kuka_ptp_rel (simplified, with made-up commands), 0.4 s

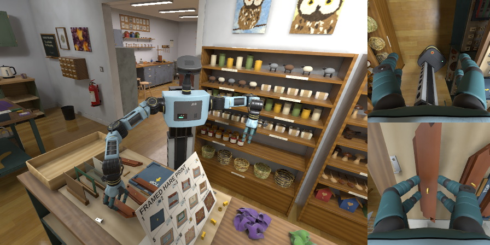R joints 54 55 -52 67 -112 88 50, 531 -447 70, 1 -2 -100, -72 70 -2, 28, tips 19 -22 130, 19 22 131, -19 22 131, -19 -22 131. L joints 96 99 -82 132 -81 101 -14, 318 368 239, 0 0 -100, 67 -74 0, 112, tips 19 66 131, 19 -66 131, -19 -66 131, -19 66 131. Torso joints 748. Base. Camera 1172 -297 787, -88 22 -42, 23 97 4

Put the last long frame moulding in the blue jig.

R: PTP_REL {A1 -5.42, A2 5.75, A3 0.78, A4 23.51, A5 2.42, A6 2.30, A7 17.56}
R: GRIP(13.3)
